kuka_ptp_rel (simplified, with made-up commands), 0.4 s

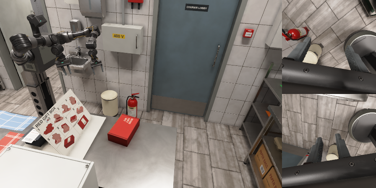R joints 130 32 -107 129 -71 17 72, 445 -195 1195, 21 4 -98, -88 -43 -21, 30. L joints 106 26 -113 112 -67 -4 -54, 524 178 1034, 21 -3 -98, -73 -67 -13, 80. Torso joints 817. Base. Camera 1371 -1340 1930, -20 80 -57, 96 27 4

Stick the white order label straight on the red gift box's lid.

R: PTP_REL {A1 0.08, A2 -0.04, A3 0.09, A4 0.17, A5 0.01, A6 0.04, A7 0.23}
L: PTP_REL {A1 0.14, A2 0.27, A3 0.02, A4 0.41, A5 -0.08, A6 -0.05, A7 0.12}
SET_base({forward -58.2, left 1.5, turn_left -3.28})
